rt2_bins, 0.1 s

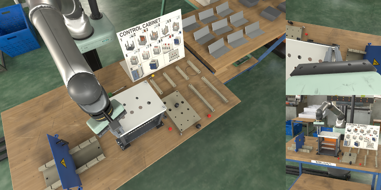R 792 -84 241, 37 10 -93, 27 -96 0, 9. Base. Camera 935 -81 750, -40 26 -88, 52 86 2

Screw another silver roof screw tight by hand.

0 128 128 128 128 128 100 255 128 128 128
